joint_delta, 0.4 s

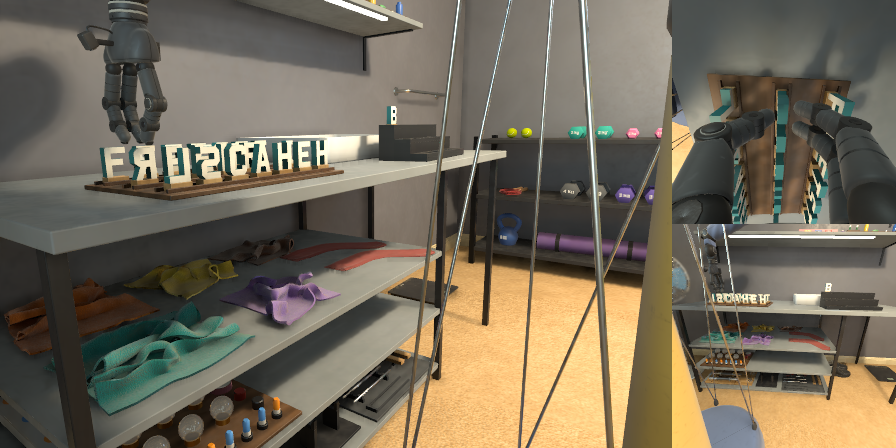R joints 79 -6 -106 79 -73 -12 171, 669 267 907, 6 -1 -100, 100 8 5, 24, tips 0 -24 177, 15 22 178, -15 23 178. Torso joints 907. Base. Camera -118 645 906, 64 -74 -21, -76 -65 -2

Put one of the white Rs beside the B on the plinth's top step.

R485498492487511490490501t500501500i500500500m500499500 B500500500
